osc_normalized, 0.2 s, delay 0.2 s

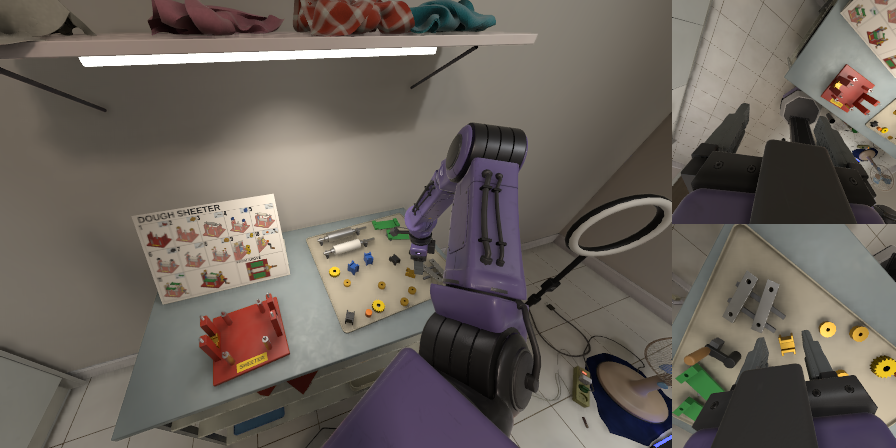R 278 -615 72, -20 -10 -97, -42 91 0, 50. L 550 301 475, 0 0 -100, 0 -100 0, 94. Base. Head -42 42. Camera 112 -56 718, 55 -50 -67, -67 -74 0

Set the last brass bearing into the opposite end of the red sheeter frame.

[0.003, 0.003, -0.112, 0.000, 0.000, 0.000, -0.06, 0.000, 0.000, 0.000, 0.000, 0.000, 0.000, -1.00, 0.000, 0.000, 0.000, 0.000, 0.000]
